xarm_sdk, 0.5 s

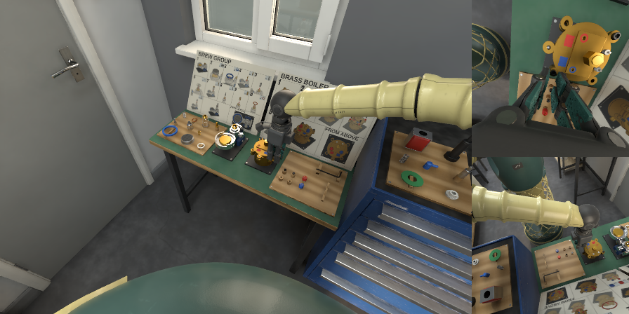R 705 174 839, 0 0 -100, 99 -10 0, 15. Camera 120 36 1472, 60 31 -74, 46 -89 0
arm.set_servo_cartesian([705.1, 173.8, 839.1, -179.8, 0.3, 84.1])
arm.set_gripper_position(113)

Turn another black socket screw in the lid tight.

arm.set_servo_cartesian([691.4, 180.7, 837.5, -179.8, 0.3, 41.2])
arm.set_gripper_position(0)
